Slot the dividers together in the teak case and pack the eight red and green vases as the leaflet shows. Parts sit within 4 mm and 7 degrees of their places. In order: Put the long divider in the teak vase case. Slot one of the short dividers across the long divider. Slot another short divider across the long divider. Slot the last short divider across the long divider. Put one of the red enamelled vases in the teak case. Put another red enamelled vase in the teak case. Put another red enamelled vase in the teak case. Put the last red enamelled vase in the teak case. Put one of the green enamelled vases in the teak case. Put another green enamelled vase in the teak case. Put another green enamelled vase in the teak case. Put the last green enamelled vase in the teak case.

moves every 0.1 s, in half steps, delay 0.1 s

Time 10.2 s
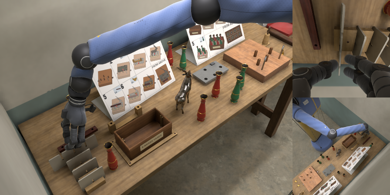C544 R411708400469590469561494421012t500482676i515516678m485516678e540600453

R504508499
R508520504501502502500
R508530504
R506532501t500503500i500497500m500497500
R503530498t500504500i500496500m500496500
R502524496i500496500m500496500
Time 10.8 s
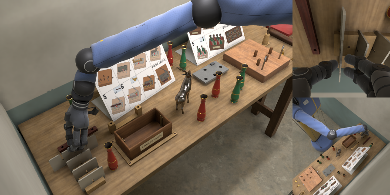C544 R413714401468590470561495421011t500482676i515516678m485516678e541604453

R500510497t500504500i500496500m500496500
Rt500504500i500496500m500496500
R502496499i500496500m500496500
Rt500499500i500495500m500501500
R500498497t500504499i500497499m500497499
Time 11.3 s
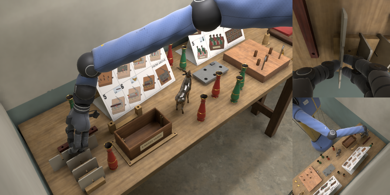C544 R413717401468590470560495421001t500487677i515511678m485511678e542606452

Rt500509496i500495497m500494497
Rt500514494i500493496m500490496
Rt500512494i500492496m500491496
R500494497i500491496m500491496
R500480497t500511495
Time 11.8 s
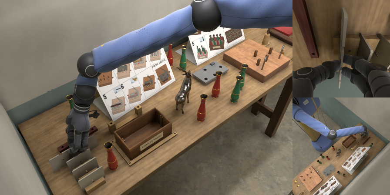C544 R413718401468590470560495421000t500489676i515510678m485510678e541606452

R502462499
R504448499
R510440500
R523428508
R541418514
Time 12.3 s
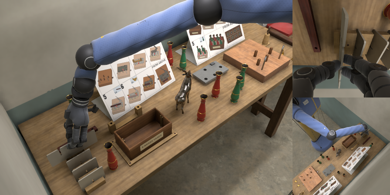C544 R413708401468590470560495420000t500489676i515510677m485510677e543601456

R567420522e549460571
R587426529501498502500
R601436534
R610448533
R612460533502498499500
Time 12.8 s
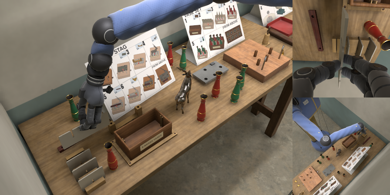C544 R432688408466590471560498420000t500489676i515510677m485510677e559592477

R614470532
R617480529
R618490531500500500500e599494561
R618504531
R614518529502498499500
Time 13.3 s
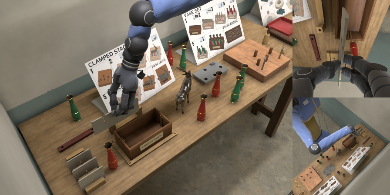C544 R462681417465590473561499420000t500489676i515510677m485510677e584589496

R594538522
R565548516
R536550508
R513536500
R503520498
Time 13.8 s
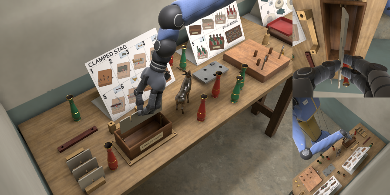C544 R483691423465590473561500421000t500489676i515510677m485510677e602594504

R500504497
hold
hold
hold
R496500501495500496500
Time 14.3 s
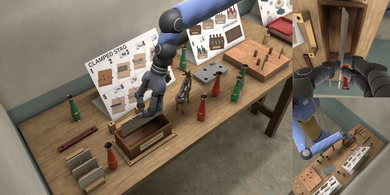C544 R484694423466590473561499421000t500489676i515510677m485510677e603595504

R492504503490498493500
R494512502491498494500
R499520498
R502524496
R502526496e498510497
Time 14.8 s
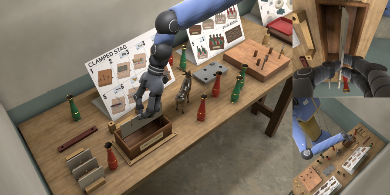C544 R483697424469589468562493422000t500489676i515510677m485510677e602597503

R500532497
R499538498
R500546497
R502548496
R503550498
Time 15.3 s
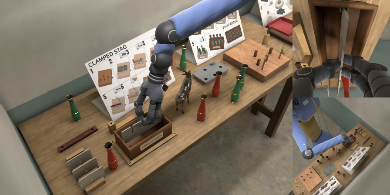C544 R482706424469589468562493422000t500489676i515510677m485510677e601602501

R502546499
R502534499
R500520497
R500506497
hold
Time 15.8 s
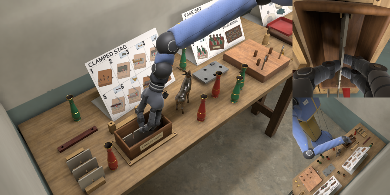C544 R483717424469589467562493422000t500489676i515509677m485510677e602608499

hold
Rt500506498i500495499m500496499
R500500497t500499500i500499500m500499500
Rt500498500i500501500m500501500
Rt500497500i500503500m500503500
Rt500497500i500504500m500504500
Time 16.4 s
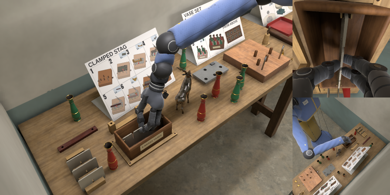C544 R483717424469589468562493422000t500487676i515510678m485511678e602608499

hold
Ri500503500
Rt500499500m500502500
Rt500499500i500502500
hold
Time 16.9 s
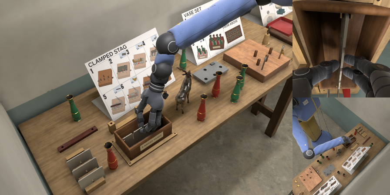C544 R483718424469589468562493422008t500484676i515515678m485515678e601608499

R500488497
R500472497
R500454497t500499500
R498442494e496468508
R491434484e486464505
